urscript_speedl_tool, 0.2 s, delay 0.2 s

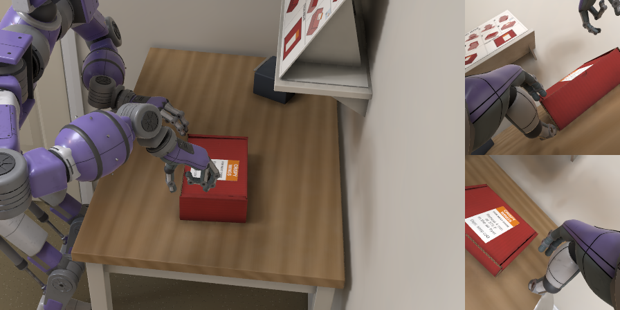R -51 960 1086, -1 100 0, 98 1 22, 55, tips 15 12 124, 23 81 126, 6 82 125, -10 40 66. L -106 1044 1374, 66 71 -25, -67 70 25, 55, tips 15 -12 124, 23 -82 126, 6 -82 125, -10 -40 66. Base. Camera 1892, 3 63 78, 100 -4 0

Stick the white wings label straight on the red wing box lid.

speedl(in_tool([0.000, 0.000, 0.000, 0.00, 0.00, 0.00]), a=5) # right
rq_move(110) # right
set_thumb([0.000, 0.000, 0.000]) # right
set_index([0.000, 0.000, 0.000]) # right
set_middle([0.000, 0.000, 0.000]) # right
set_ring([0.000, 0.000, 0.000]) # right
speedl(in_tool([-0.171, 0.014, -0.050, 0.02, 0.21, 0.25]), a=5) # left
rq_move(108) # left
set_thumb([0.000, 0.000, 0.000]) # left
set_index([0.000, 0.000, 0.000]) # left
set_middle([0.000, 0.000, 0.000]) # left
set_ring([0.000, 0.000, 0.000]) # left
set_base([0.000, 0.000, 0.00])
